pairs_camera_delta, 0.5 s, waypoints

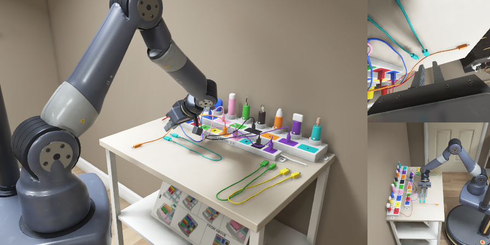R -46 15 1102, -50 46 74, -72 25 -65, 22. Base. Camera 481, 0 -93 -37

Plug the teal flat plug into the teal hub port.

position x=-7 y=+35 z=+23 rotation rx=+0.3 ry=-0.4 rz=-0.5 | base forward=+0 left=+0 turn_left=+0.0
